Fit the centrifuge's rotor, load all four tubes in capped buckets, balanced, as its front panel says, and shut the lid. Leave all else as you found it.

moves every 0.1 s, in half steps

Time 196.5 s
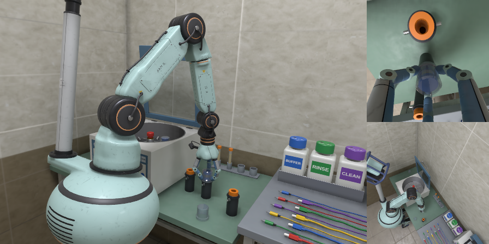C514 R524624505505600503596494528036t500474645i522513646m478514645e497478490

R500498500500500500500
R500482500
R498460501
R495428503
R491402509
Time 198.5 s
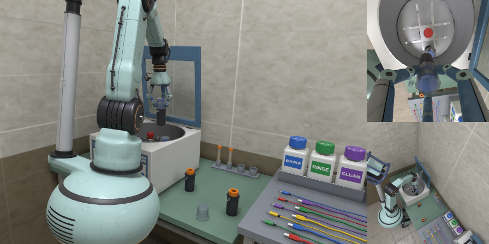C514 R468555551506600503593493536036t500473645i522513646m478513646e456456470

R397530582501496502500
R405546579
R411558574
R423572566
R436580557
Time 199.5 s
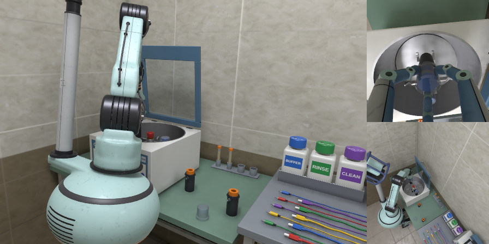C514 R437581576505600504593494537036t500473645i522513646m478513646e448469502

hold
hold
R500498500500498500500
hold
hold
R500506500t500525488i470481480m532483479
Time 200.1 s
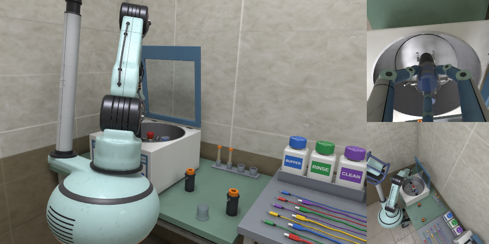C514 R437581576505600504592494538036t500473645i522513646m478513646e448469502

R498516501499500503500
R498534501
R500552500
R500564500
R500568500
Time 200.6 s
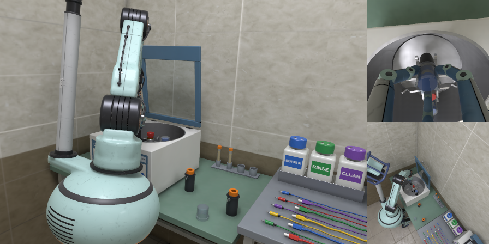C514 R437592576504600503592495538036t500473645i522513646m478513646e448473508

R500558500
R499544498
R499526498
R500512500
hold
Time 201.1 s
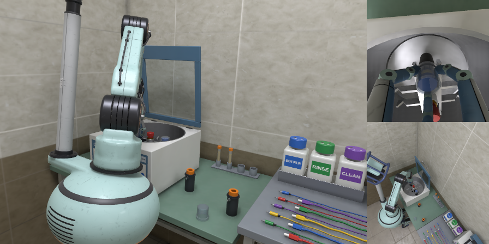C514 R437603576504600503592495538036t500473645i522513646m478513646e447478514

hold
hold
R500500500t500513495i483489492m518491492
R498500501500498500500t500499500i499500500m501500500
Rt500498500i502501500m498501500
R500496500500502500500t500496500i503502500m497502500
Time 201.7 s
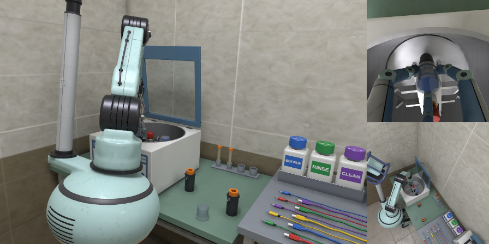C514 R437603576504600503592495539040t500471645i524514646m476514646e447478514

R499478498t500494500i507504500m494504500
R498456496t500492501i507504500m493504500
R499436489t500496501i505503500
R506426480m497501500
R531432459500498500500
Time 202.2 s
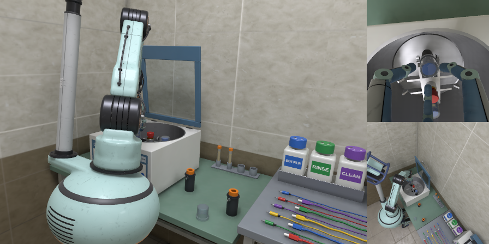C514 R437590574504600504592495538056t500464646i531518646m469518646e448471505

R559450438497496499500
R585468433497492499500
R602482436498488501500
R611490445498486501500
R615496454497484499500
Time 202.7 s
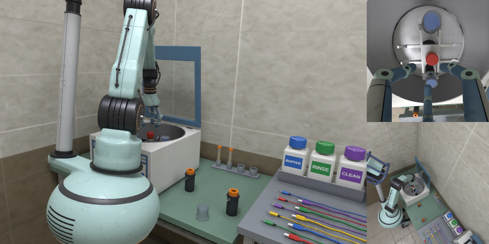C514 R460581558503600503589496546055t500465646i531518646m469518646e457462489

R621500462497482499500
R622502468497482499500
R625506474497480499500
R626508480497478499500
R625510489497478499500
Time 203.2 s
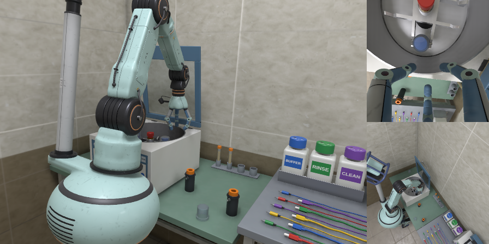C514 R494582550501600502579498561055t500465646i531518646m469518646e466463487

R628512494499480498500
R629514501499480498500
R627518506497480499500
R624522518496480497500
R623526530499480498500
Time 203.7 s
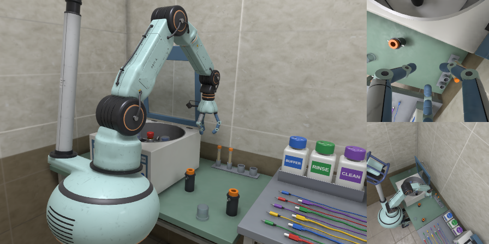C514 R528586551500600501566500575055t500465646i531518646m469518646e483473495

R616530544499482498500
R605536558499486498500
R583544580499488498500
R552550595499490498500
R516552603
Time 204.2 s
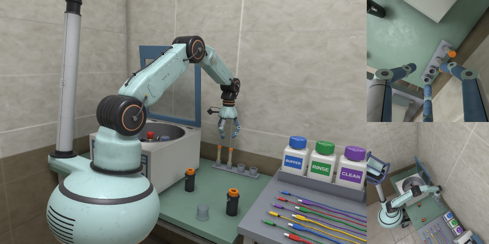C514 R551595566499600499556501583055t500465646i531518646m469518646e500497510

R485548598
R473538573
R475528545
R485514520
hold
